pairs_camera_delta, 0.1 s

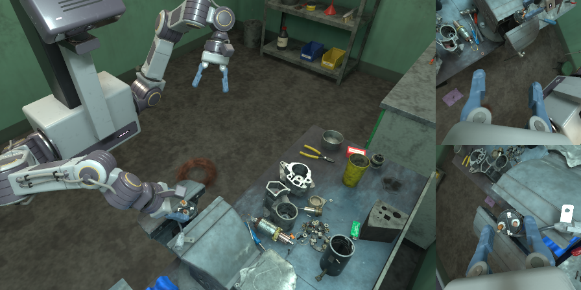R -94 154 757, 57 34 75, 23 81 -54, 49. L -21 -167 852, -17 96 21, -98 -15 -13, 72. Base. Camera 919, -1 -72 -69

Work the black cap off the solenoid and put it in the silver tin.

R: position x=+1 y=+2 z=+2 rotation rx=+0.0 ry=+0.1 rz=+0.0 | base forward=+0 left=+0 turn_left=+0.0
